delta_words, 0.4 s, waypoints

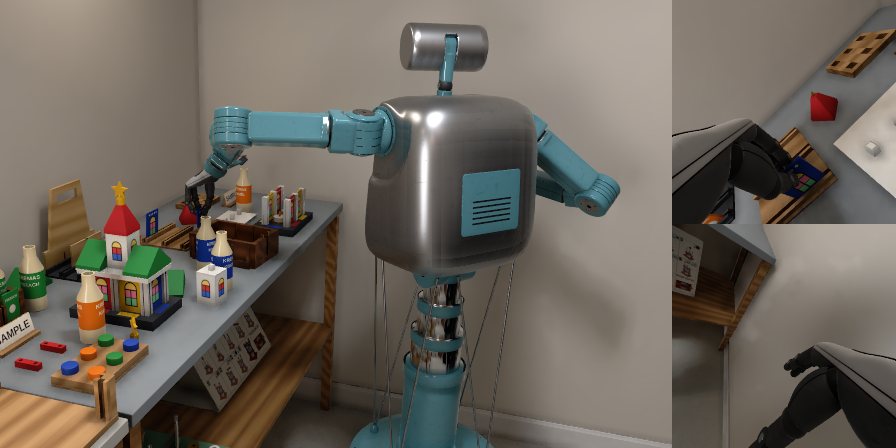R 495 664 2029, 4 100 -8, -49 9 87, 96, tips 15 -12 123, 21 106 124, 4 106 125. L -368 582 1853, 4 100 -1, 95 -4 -31, 0, tips 15 -38 124, 21 -53 125, 4 -53 125. Base. Camera 664, 1 31 95, 100 -4 0

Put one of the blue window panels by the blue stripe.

R right 0 L up 21t501490497i499507497m500504499 B500500500
